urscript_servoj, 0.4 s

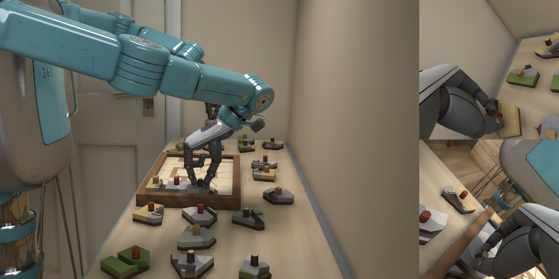R joints 76 -2 -85 36 101 -108 -139, 449 -58 64, -4 2 -100, -100 1 4, 4, tips 15 33 124, 16 59 126, 7 44 69. L joints 87 66 -100 101 45 -75 97, 504 441 114, 0 0 -100, -64 -77 0, 1, tips 16 -36 125, 16 -60 125, 6 -44 71. Torso joints 373. Base. Camera 418 -948 377, 5 97 -24, 100 -5 2
servoj([1.3271, -0.0426, -1.4909, 0.6302, 1.7594, -1.8818, -2.4299]) # right
rq_move(246) # right
set_thumb([0.015, 0.033, 0.124]) # right
set_index([0.016, 0.059, 0.126]) # right
set_middle([0.007, 0.044, 0.069]) # right
servoj([1.5140, 1.1578, -1.7381, 1.7698, 0.7864, -1.3174, 1.6939]) # left
rq_move(252) # left
set_thumb([0.016, -0.036, 0.125]) # left
set_index([0.016, -0.060, 0.125]) # left
set_middle([0.006, -0.044, 0.071]) # left
set_torso([0.373])
set_base([0.000, 0.000, 0.0000])

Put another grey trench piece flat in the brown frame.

servoj([1.3824, 0.0133, -1.4905, 0.7559, 1.8256, -1.9099, -2.3428]) # right
rq_move(224) # right
set_thumb([0.015, 0.028, 0.124]) # right
set_index([0.015, 0.066, 0.126]) # right
set_middle([0.007, 0.044, 0.071]) # right
servoj([1.5317, 1.1944, -1.7878, 2.0579, 0.7065, -1.1970, 1.5365]) # left
rq_move(255) # left
set_thumb([0.016, -0.040, 0.124]) # left
set_index([0.016, -0.056, 0.124]) # left
set_base([0.000, 0.000, 0.0002])
